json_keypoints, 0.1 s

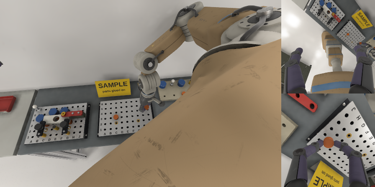R 223 -289 86, 0 0 -100, -4 100 0, 23, tips 0 -19 146, 0 20 146. L 403 77 527, 0 0 -100, 0 -100 0, 126, tips 0 75 146, 0 -74 147. Base. Head -49 60. Camera 59 -53 723, 33 -37 -87, -75 -66 0
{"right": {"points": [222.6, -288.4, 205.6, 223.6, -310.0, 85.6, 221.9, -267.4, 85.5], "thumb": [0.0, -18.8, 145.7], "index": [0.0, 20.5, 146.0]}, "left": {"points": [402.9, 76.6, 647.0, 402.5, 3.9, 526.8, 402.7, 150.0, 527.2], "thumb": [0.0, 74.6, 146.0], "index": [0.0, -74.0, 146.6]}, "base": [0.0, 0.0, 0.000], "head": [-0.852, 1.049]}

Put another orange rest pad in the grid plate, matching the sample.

{"right": {"points": [236.1, -245.3, 198.0, 236.8, -259.4, 78.0, 235.7, -231.5, 77.9], "thumb": [0.0, -8.7, 141.8], "index": [0.0, 4.7, 140.2]}, "left": {"points": [403.0, 77.1, 646.8, 402.7, 4.3, 526.7, 402.8, 150.4, 527.0]}}
